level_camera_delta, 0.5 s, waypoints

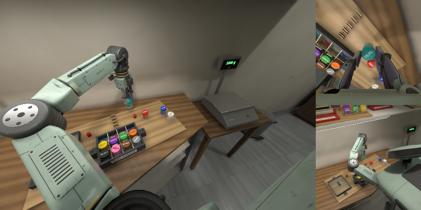R -180 375 509, -1 100 1, 28 -1 96, 37. Base. Camera 1354, 0 64 77, 100 0 0

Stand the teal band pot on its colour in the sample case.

R408505317499500499496 B500500500
